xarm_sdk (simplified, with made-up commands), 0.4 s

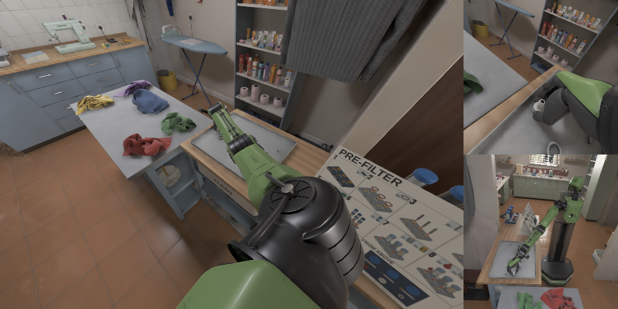R 655 -557 29, 25 8 -97, 32 -95 0, 17, tips 15 29 124, 25 61 125, 7 62 125, -10 41 60. Base. Head -49 48. Camera 102 -59 613, 44 -50 -75, -75 -66 0
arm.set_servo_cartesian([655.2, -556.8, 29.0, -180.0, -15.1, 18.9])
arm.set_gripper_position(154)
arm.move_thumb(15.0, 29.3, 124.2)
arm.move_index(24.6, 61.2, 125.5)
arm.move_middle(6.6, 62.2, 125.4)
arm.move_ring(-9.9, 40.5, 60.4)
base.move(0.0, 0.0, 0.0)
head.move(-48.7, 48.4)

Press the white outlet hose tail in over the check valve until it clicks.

arm.set_servo_cartesian([655.2, -557.1, 45.8, -180.1, -14.6, 18.4])
arm.set_gripper_position(19)
arm.move_thumb(17.1, 45.4, 119.2)
arm.move_index(23.1, 53.7, 123.3)
arm.move_middle(5.4, 54.1, 121.4)
arm.move_ring(-9.9, 41.8, 56.7)
